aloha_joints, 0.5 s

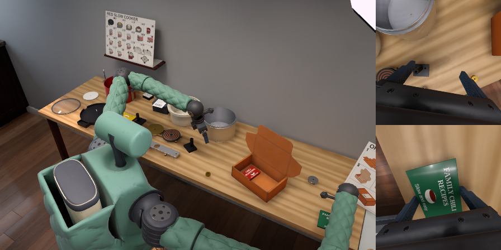R joints 83 63 -87 86 87 -86 -94, 828 -546 13, 0 0 -100, 89 46 0, 99. L joints 109 56 -103 131 85 -82 58, 629 205 153, 26 1 -97, -29 -95 -9, 110. Torso joints 596. Base. Camera -215 -872 1289, 45 65 -62, 81 -58 -2
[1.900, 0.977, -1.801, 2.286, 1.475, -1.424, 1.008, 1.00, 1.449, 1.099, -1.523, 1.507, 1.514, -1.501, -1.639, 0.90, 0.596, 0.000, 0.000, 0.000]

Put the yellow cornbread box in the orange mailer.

[1.932, 1.312, -1.813, 2.342, 1.532, -1.493, 0.515, 1.00, 1.447, 1.098, -1.523, 1.502, 1.515, -1.500, -1.642, 0.81, 0.596, 0.000, 0.000, 0.000]
